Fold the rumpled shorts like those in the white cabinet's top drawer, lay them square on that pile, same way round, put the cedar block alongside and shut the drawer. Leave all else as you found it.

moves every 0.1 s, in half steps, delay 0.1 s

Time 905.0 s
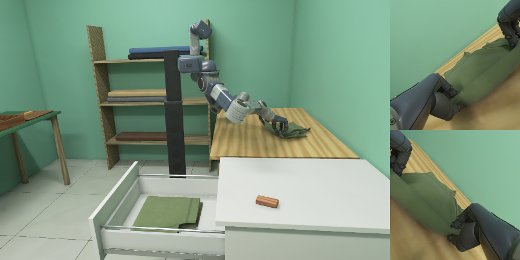C518 R625629628523597507593476529004t515530624i521548625m502549625r487547622l472549609e546575551 L617629681525597500403525501004t516469625i521449626m502451626r487453622l472451609e537611744

R498466499 L498466503
R500468500499502497500 L501466503501500498500
R500468500 L501466503
R502466501500500500500e514470496 L501468503
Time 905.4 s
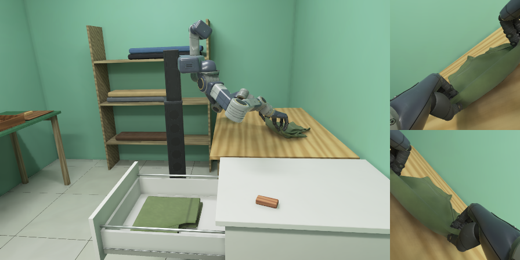C518 R625621627526596507592473528004t515530624i521548625m502549625r487547622l472549609e546572549 L618621681527596500404527502004t516469625i521448626m502451626r487453622l472451609e541608744

R502466501e515464495 L503468502
R503468502 L503468502
R506468501 L505468503e526480503
R506466501499500502500 L505468503499500502500
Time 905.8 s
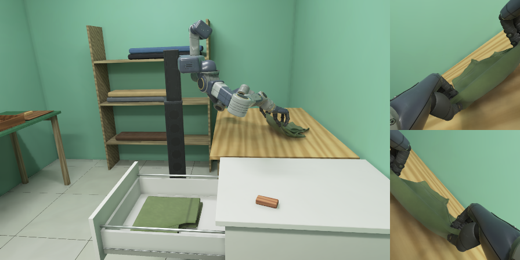C518 R627614627526596507592473528004t515530624i521548625m502549625r487547622l472549609e549566548 L619614682527596501404527502004t516469625i521448626m502451626r487453622l472451609e545605745

R505466503 L505468503
R505470503 L505470503
R503474502 L505474503
R503478502 L503478502
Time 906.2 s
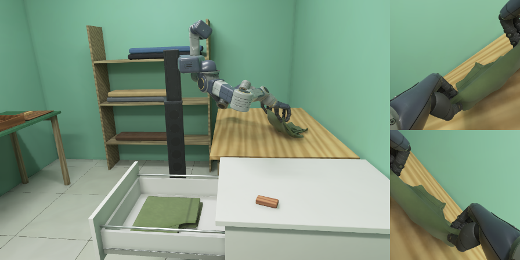C518 R628608628525597507592474528004t515530624i521548625m502549625r487547622l472549609e551561548 L621608682526597500403526502004t516469625i521448626m502451626r487453622l472451609e550602745

R503484502 L502484501
R502490501 L500490500
hold
hold
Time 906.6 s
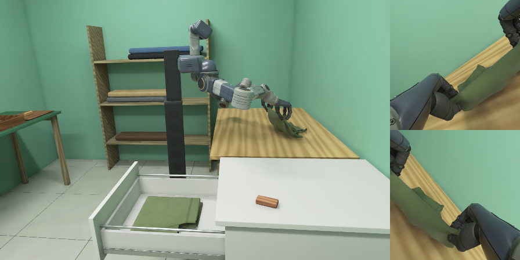C518 R629605628525597507592474528004t515530624i521548625m502549625r487547622l472549609e552559549 L621606682526597500403526501004t516469625i521448626m502451626r487453622l472451609e551601744

R497498501
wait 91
R499492502 L501492503
R503486502499500502500 L502486504499500502500
R506482501 L505480503
R508476502e513476505 L508476502
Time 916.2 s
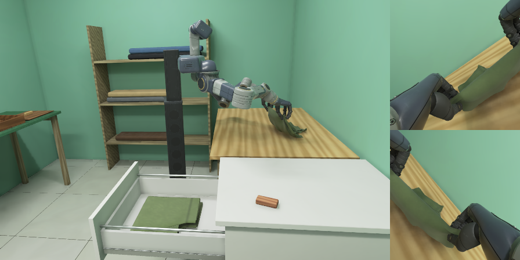C518 R629604628524597507593475528004t515530624i521548625m502549625r487547622l472549609e552558549 L622605682525597500403525501004t516469625i521448626m502451626r487453622l472451609e552600744

R510468503e515468506 L510470503
R511462504499498502500 L511464504499500502500
R513462505501498503500 L511462504
R511462504 L511462504501500503500
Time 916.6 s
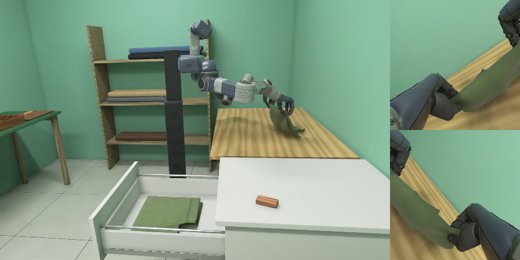C518 R632597629523597506593476529004t515530624i521548625m502549625r487547622l472549609e555550550 L625598682524597499403524501004t516469625i521448626m502451626r487453622l472451609e557595743

R511460504499500502500 L511460504e526468499
R510460503 L510460503e525468501
R510462503499500502500 L509460505499500502500
R510462503501500503500 L510462503498500503500
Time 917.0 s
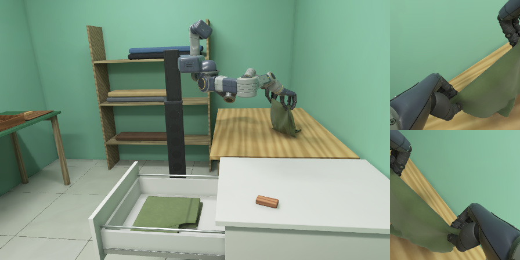C518 R635589629522597506593477529004t515530624i521548625m502549625r487547622l472549609e557545551 L627590683523597500403523501004t516469625i521448626m502451626r487453622l472451609e563588743

R511460502500500504500e512468511 L510460503498498503500
R509460501499500506500 L508460502500500504500
R508460502 L508460502500500504500
R508460502500500504500 L508460502500500504500
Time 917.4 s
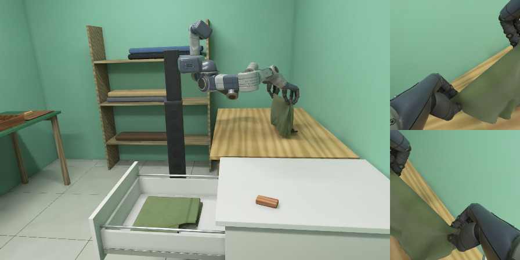C518 R638582629518598506594481529004t515530624i521548625m502549625r487547622l472549609e559540553 L630582683520598499402520501004t516469625i521448626m502451626r487453622l472451609e566583742

R508460502499500506500 L508460502499500506500
R506458506499500506500e517490514 L507460504499500506500
R502462513499500506500e524502518 L503462511499500506500
R498468520498502508500e528500523 L500466521499502506500
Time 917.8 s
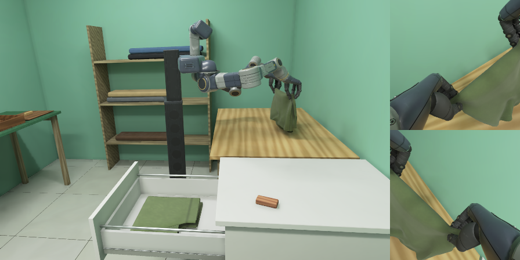C518 R640574630514599506594485529004t515530624i521548625m502549625r487547622l472549609e561536555 L632574683515599499401515501004t516469625i521448626m502451626r487453622l472451609e571577739

R493476528e528504523 L495474529499502506500
R489480535498502503500e528508523 L492480537
R488484537 L491484539499502502500
R488488537498502503500 L490486538500502504500
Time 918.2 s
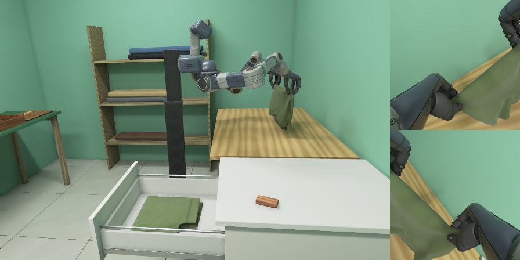C518 R638568636510599505595489528004t515530624i521548625m502549625r487547622l472549609e568537561 L631568690511599498401511502004t516469625i521449626m502451626r487453622l472451609e571573743

R486490536 L488490537
R485492538501500503500 L489492540499502502500
R483492537501500503500 L487494539499502502500
R483494537499502502500 L488494537501500503500
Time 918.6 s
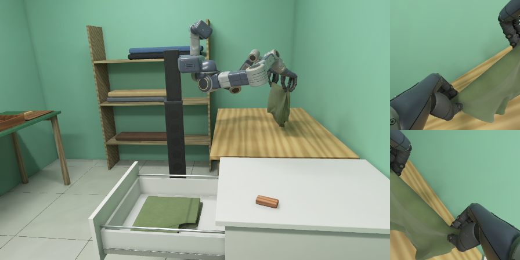C518 R636567643508600504596491527004t515530624i521548625m502549625r487547622l472549609e571535565 L629567697509600497400509503004t516469625i521449626m502451626r487453622l472451609e569573746

R485496533499502502500 L488494532501500503500e491500520
R488496525 L489496526e491498520
R490498517 L491498520
R492498514 L492498514499500502500
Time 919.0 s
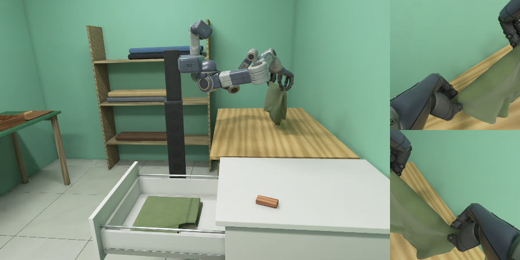C518 R633566651507600504596492526004t515530624i521548625m502549625r487547622l472549609e575533570 L627566705508600497400508503004t516469625i521449626m502451626r487453622l472451609e567574751

R494498506499500502500 L496498507
hold
R497498501
hold
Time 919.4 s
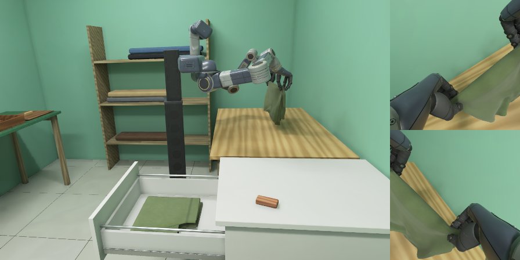C518 R633566652506600504596493526004t515530624i521548625m502549625r487547622l472549609e575533571 L627566706507600497400507504004t516469625i521449626m502451626r487453622l472451609e566574752

hold
hold
hold
hold
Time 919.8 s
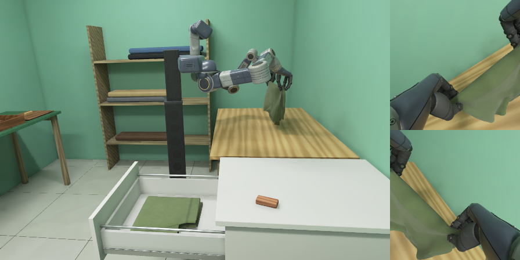C518 R633566652506600504596493526004t515530624i521548625m502549625r487547622l472549609e575533571 L627566706507600497400507504004t516469625i521449626m502451626r487453622l472451609e566574752

hold
hold
hold
Re505514503
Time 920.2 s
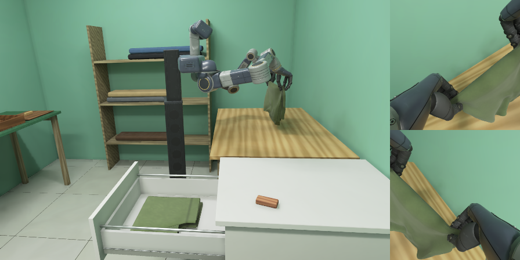C518 R633566652506600504596493526004t515530624i521548625m502549625r487547622l472549609e575533571 L627566706507600497400507504004t516469625i521449626m502451626r487453622l472451609e566574752

Re512534507
Re514540508
hold
hold
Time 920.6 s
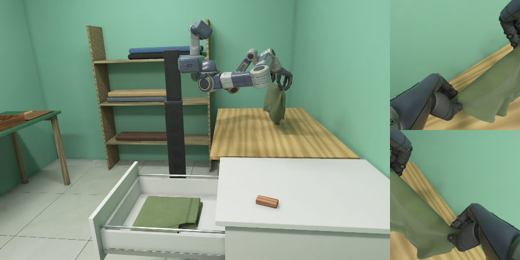C518 R633566652506600504596493526004t515530624i521548625m502549625r487547622l472549609e577539572 L627566706507600497400507504004t516469625i521449626m502451626r487453622l472451609e567574752

hold
hold
B495500499
B486499497
B475498495
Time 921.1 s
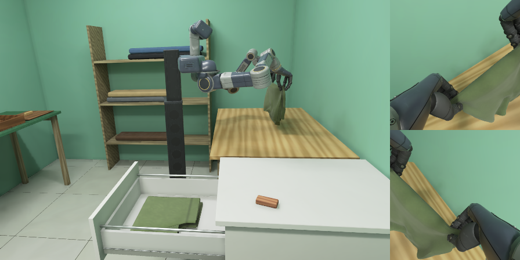C518 R632566652506600504596494526004t515530624i521548625m502549625r487547622l472549609e574538571 L626567706506600497400506504004t516469625i521449626m502451626r487453622l472451609e564574751

B466498492
B458497490
B451497489
B445497488
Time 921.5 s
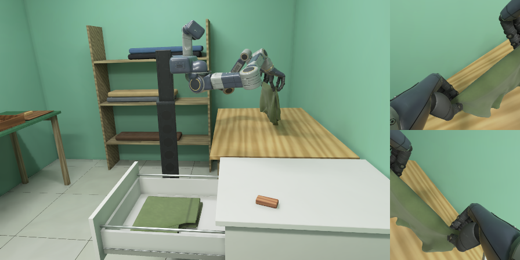C518 R615566645506600504597493524004t515530624i521548625m502549625r487547622l472549609e554538565 L611566699507600497400507506004t516469625i521449626m502451626r487453622l472451609e549574746

B440497487
B436496486
B433496485
B432496485
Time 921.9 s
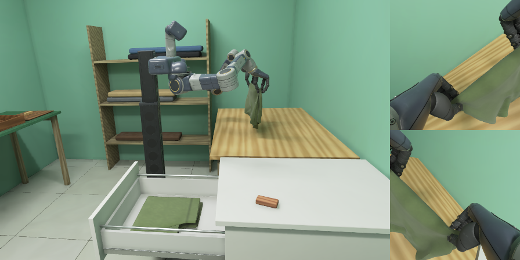C518 R592566637506600503598493520004t515530624i521548625m502549625r487547622l472549609e531538560 L589566691506600497401507510004t517469625i521449626m502451626r487453622l472451609e532574741

Rt504535486 B432496485
B434496485
B437496485
Rm503491495 B441497487
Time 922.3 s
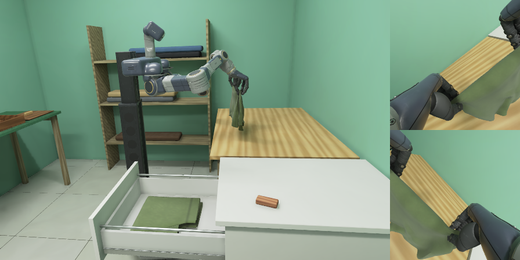C518 R560566628506600503599493516004t515530625i521549625m502549625r487547622l472549609e497539554 L560566682506600496401507514004t517469625i521449626m502451626r487453622l472451609e506574734

B446497488
Rm502490495 B453497489
B461497491
B469498494
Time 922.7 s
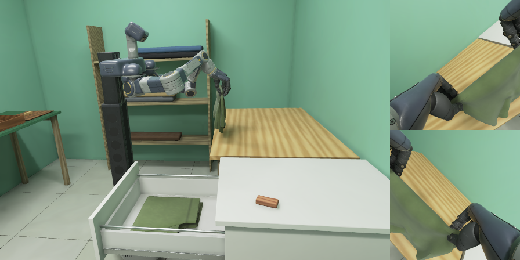C518 R533566620507600503599493512004t515530625i521549625m504550626r487547622l472549609e464539549 L535566675506600496402507518004t517469625i521448626m502451626r487453622l472451609e481574729

B478499495
B488499497
B495498499
B494491498
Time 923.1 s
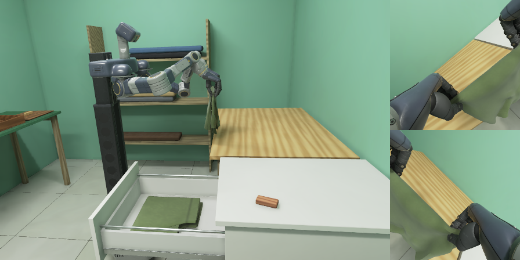C518 R524566619507600503599493511004t515530625i521549625m503549626r487547622l472549609e457539548 L527566673506600496402507520004t517469625i521448626m502451626r487453622l472451609e475574727

B488480495
B481468493
B475459491
B471452490
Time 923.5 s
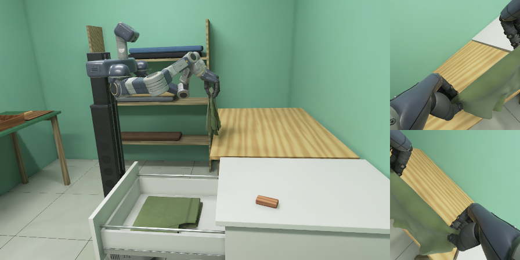C518 R518566608506600502599494509004t515530625i521549625m503549626r487547622l472549609e446538534 L522566662506600495402507521004t517469625i521448626m502451626r487453622l472451609e469574713

B469449489
Li497521490 B469449489
R502500504500500500500 B470452489
Li497521490 B474457490
